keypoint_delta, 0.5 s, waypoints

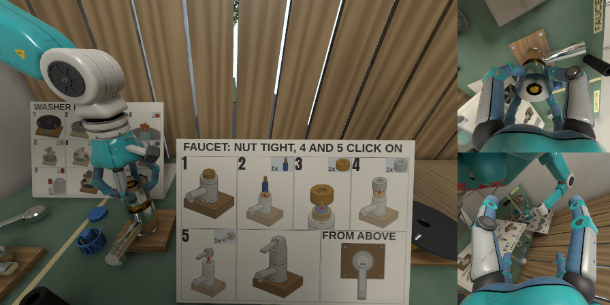R 178 -163 108, -90 43 7, -1 -18 98, 126, tips 0 -73 123, 72 0 123, 0 72 123, -72 0 123. L -200 242 252, -1 100 -1, 35 0 -94, 47, tips 0 30 122, 29 0 122, 0 -30 122, -31 0 122. Base. Camera 396, 0 52 85, 100 0 0

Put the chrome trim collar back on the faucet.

R500500500 L500522500495501513505501486t500467481i456499469m500545469r545500469 B500500500
